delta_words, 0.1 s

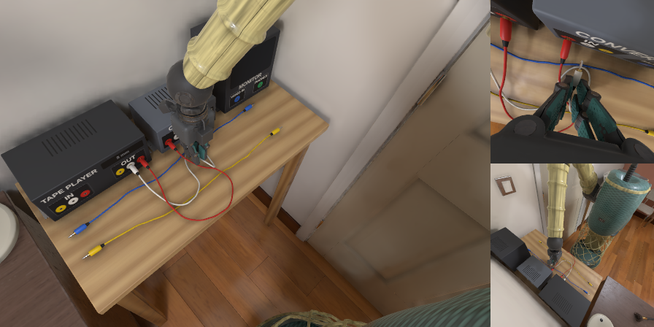R -66 632 429, 0 100 1, 72 -1 69, 10. Camera 679, 8 84 54, 100 -9 0

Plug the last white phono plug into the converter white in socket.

R left 9 away 10 tipaway 0 close 10
